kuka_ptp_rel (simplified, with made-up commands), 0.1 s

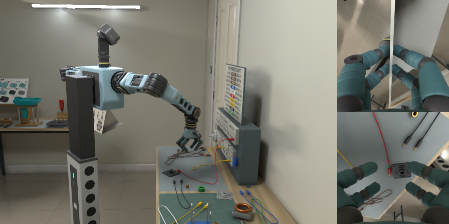R joints 46 100 -78 112 -90 57 18, 318 -457 169, 0 8 -100, -99 11 0, 39, tips 19 -28 113, 19 27 113, -19 27 113, -19 -28 114. L joints 93 111 -85 113 -87 113 2, 247 518 360, -25 0 -97, 97 0 -25, 0, tips 19 4 129, 19 -8 129, -19 -9 130, -19 3 130. Torso joints 843. Base. Camera -703 -1627 713, 59 78 -21, 80 -60 1

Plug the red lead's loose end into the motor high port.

R: PTP_REL {A1 -1.09, A2 -3.52, A3 -0.57, A4 -0.34, A5 -3.51, A6 -0.86, A7 4.01}
R: GRIP(36.3)
